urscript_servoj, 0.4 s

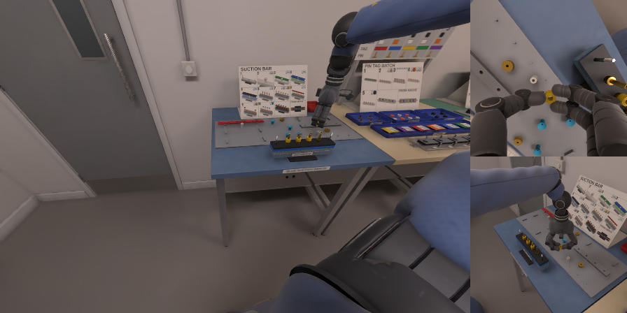R joints -1 126 -8 107 -70 31 -6, 542 -710 78, 0 -1 -100, -45 89 -1, 7, tips 0 -16 158, 15 14 160, -15 13 159. Torso joints 459. Base. Camera 129 -48 428, 69 -36 -63, -47 -88 0
servoj([-0.0112, 2.1987, -0.1403, 1.8682, -1.2250, 0.5366, -0.1118])
rq_move(243)
set_thumb([0.000, -0.016, 0.158])
set_index([0.015, 0.014, 0.160])
set_middle([-0.015, 0.013, 0.159])
set_torso([0.459])
set_base([0.000, 0.000, 0.0000])

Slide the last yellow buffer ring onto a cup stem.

servoj([0.1333, 2.2777, -0.1834, 2.0368, -1.2117, 0.5966, -0.4969])
rq_move(255)
set_thumb([0.000, -0.013, 0.157])
set_index([0.015, 0.011, 0.158])
set_middle([-0.015, 0.012, 0.159])
set_torso([0.458])
set_base([0.000, 0.000, -0.0002])
